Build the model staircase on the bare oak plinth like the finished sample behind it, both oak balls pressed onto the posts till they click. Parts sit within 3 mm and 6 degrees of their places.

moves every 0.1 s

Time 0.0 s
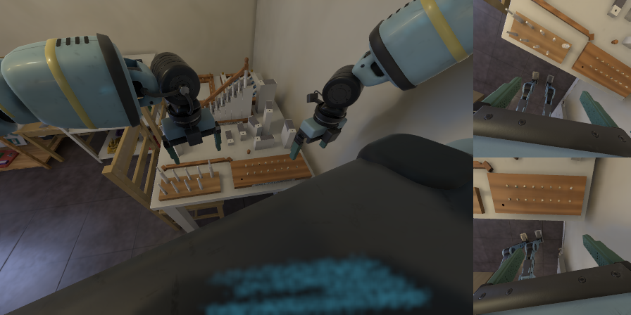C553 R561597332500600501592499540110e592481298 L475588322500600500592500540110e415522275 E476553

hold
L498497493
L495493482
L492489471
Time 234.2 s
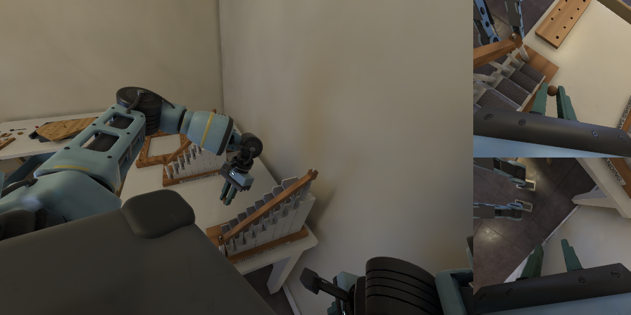C538 R551615260500600500531500595034e586500228 L492613333462587468436501577018e442538347 E544538

L497475455500506500500
L496484453499506501500
L497488454499505500500
L498494458499504500500
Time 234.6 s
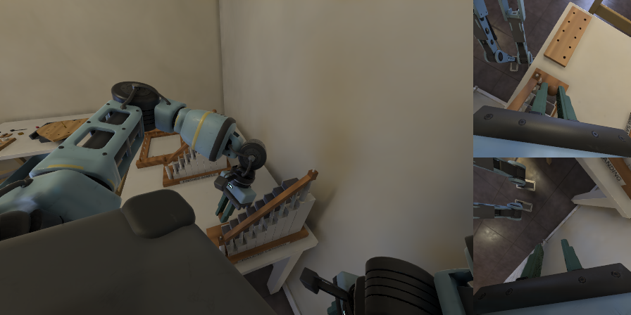C538 R551615260500600500531500595034e586500228 L490606313459587471443500582018e442535347 E544538

L498500465499503500500
L499507477499502500500
L500512488e508502501
L500509496500500500500
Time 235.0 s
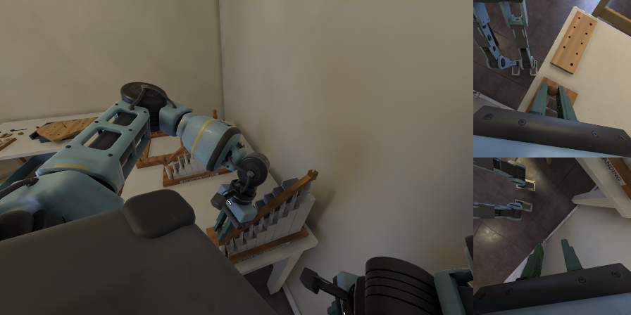C538 R551615260500600500531500595034e586500228 L490609304458586472445501584018e446535347 E544538

L500503499
hold
hold
L500503500
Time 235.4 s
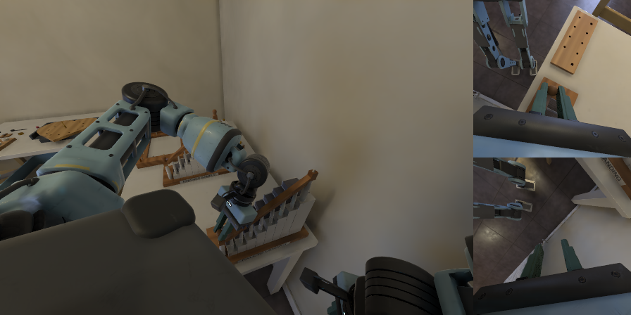C538 R551615260500600500531500595034e586500228 L490610304459587472445501584018e447535347 E544538

L500505500
L500505500
L500504500
L500504500
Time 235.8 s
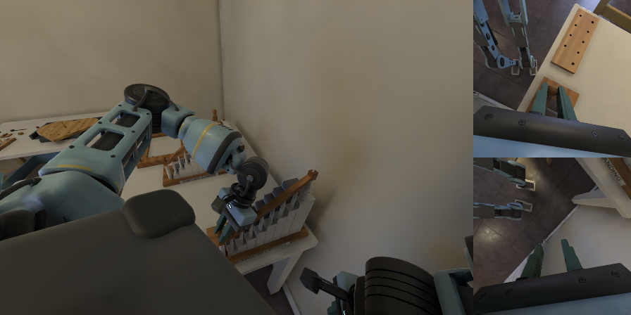C538 R551615260500600500531500595034e586500228 L490612304459587472445501584018e447536347 E544538

L500504500
L500504500
L500504500
L500503500
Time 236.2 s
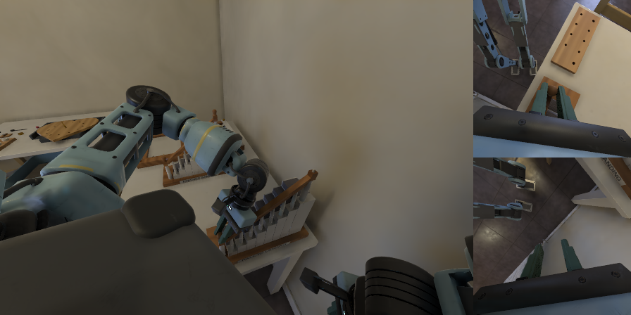C538 R551615260500600500531500595034e586500228 L490614304458587472445501584018e448537347 E544538

L500502500
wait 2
L499503500
L498503500
L498505500
L498506500
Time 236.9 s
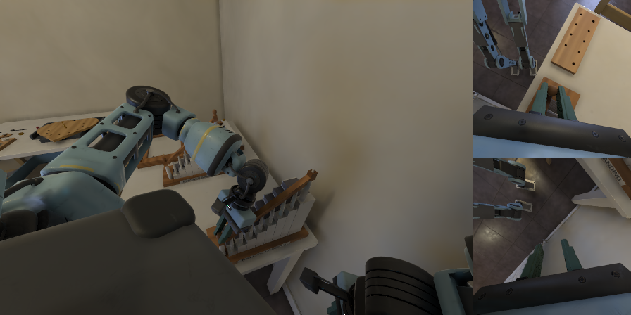C538 R551615260500600500531500595034e586500228 L490614304458586472445501584018e448537348 E544538

L498507500
L498508500
hold
L499507500
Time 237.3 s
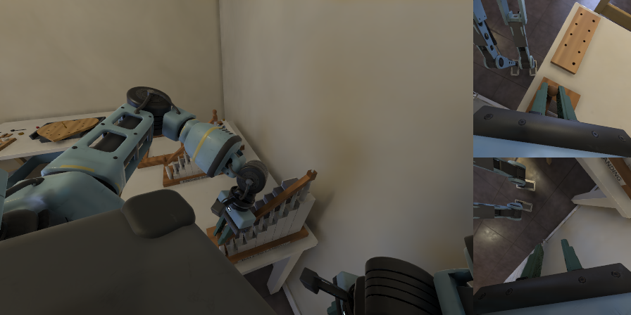C538 R551615260500600500531500595034e586500228 L490615304458586472445501584018e448538348 E544538

hold
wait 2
L499503500
L500500501
L501499501
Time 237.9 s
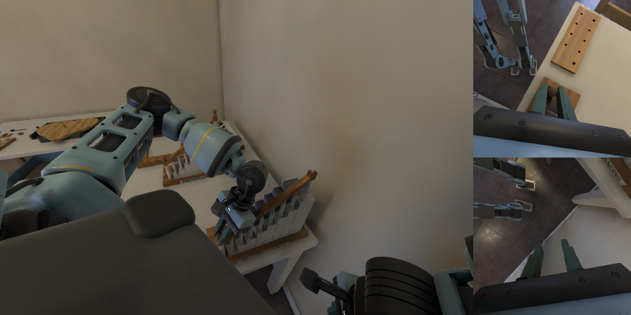C538 R551615260500600500531500595034e586500228 L490615304458586472445501584018e447538347 E544538

L501497501
hold
hold
hold
L500502500
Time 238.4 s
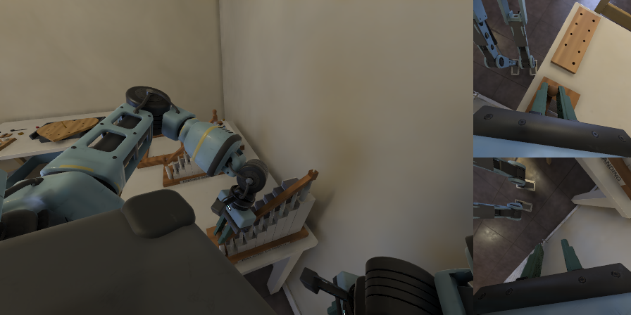C538 R551615260500600500531500595034e586500228 L490614304459587472445501584018e447538347 E544538

L500504500
hold
hold
hold
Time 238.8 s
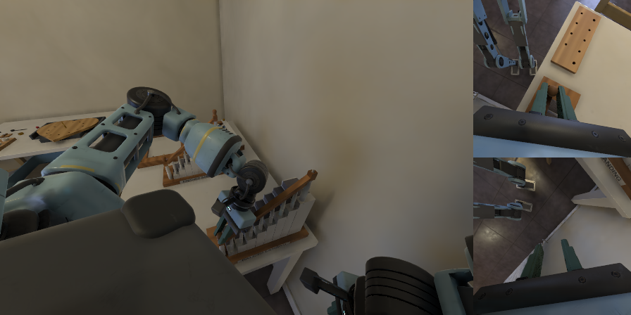C538 R551615260500600500531500595034e586500228 L490615304458587472445501584018e448538347 E544538

L500501500500500500512
hold
hold
hold
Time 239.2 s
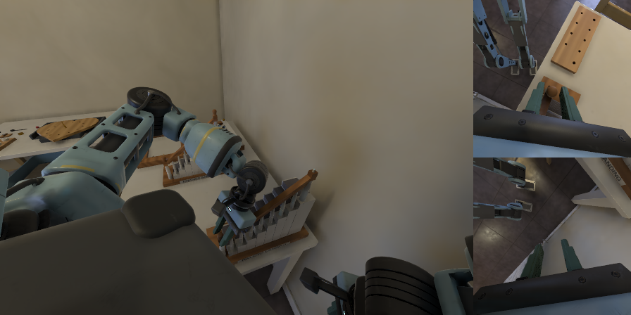C538 R551615260500600500531500595034e586500228 L490615304458587472445501584030e448538347 E544538

L500492500
L500478500
L502473511500505498500
L506478528499512494500e487487498
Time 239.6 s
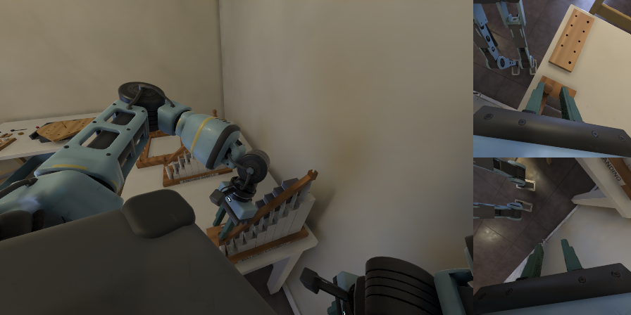C538 R551615260500600500531500595034e586500228 L491606307459588474450502586030e445535347 E544538

L509488543499518491500e488492498
L510500551499523490500e490499499
L510508553500526490506
L511511553500528489500
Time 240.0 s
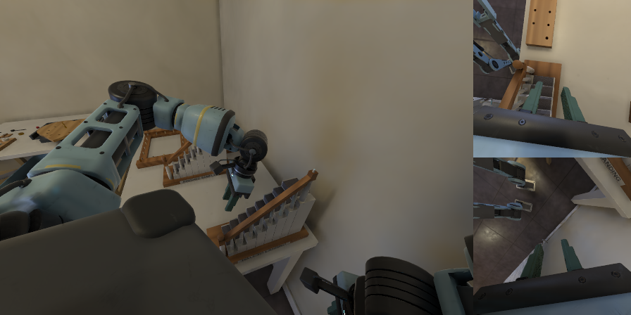C538 R552616260500600500531500595034e586500228 L495607329466593486484509598036e441534347 E544538

L511514552501530490500
L511513551502530491500
L511513550502531492500e497502500
L510513549503532492500
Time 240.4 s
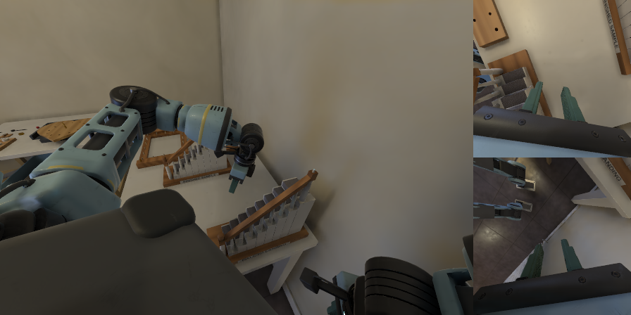C538 R552616260500600500531500595034e586500228 L500612352476597501530506595036e440537347 E544538

L510513548504532494500
L510514547505532495500
L511512547506532496500
L511512548507532497500
